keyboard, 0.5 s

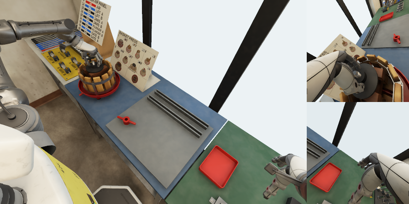R 377 477 112, 0 100 0, 71 0 70, 104, tips 9 -10 133, 25 112 135, 7 113 135, -11 113 131. L -360 580 784, 1 100 -2, -100 1 -9, 40, tips 14 -22 134, 26 -78 136, 7 -78 135, -11 -46 60. Base. Camera 782, 3 77 64, 100 -3 0

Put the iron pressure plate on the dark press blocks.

L> z23 thumb -1 9 0 index -1 -11 -1 middle 0 -17 0 ring 0 2 9
